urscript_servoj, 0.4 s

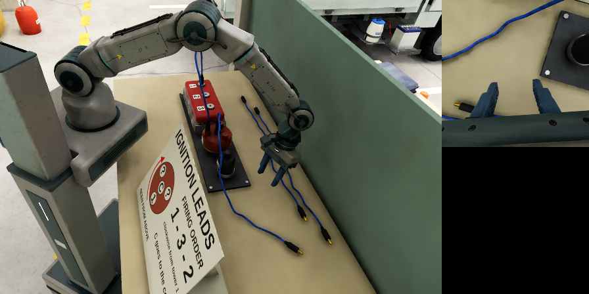R joints 74 57 -1 75 -12 60 -40, 167 -571 102, -25 14 -96, 47 88 1, 52. Torso joints 614. Base. Camera -521 -678 839, 68 27 -68, 43 -90 7
servoj([1.2957, 0.9866, -0.0204, 1.3173, -0.2170, 1.0518, -0.6908])
rq_move(135)
set_torso([0.614])
set_base([0.000, 0.000, 0.0000])

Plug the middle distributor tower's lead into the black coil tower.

servoj([1.3116, 1.0399, -0.0591, 1.2653, -0.5293, 0.9575, -1.1468])
set_base([0.000, 0.000, 0.0001])
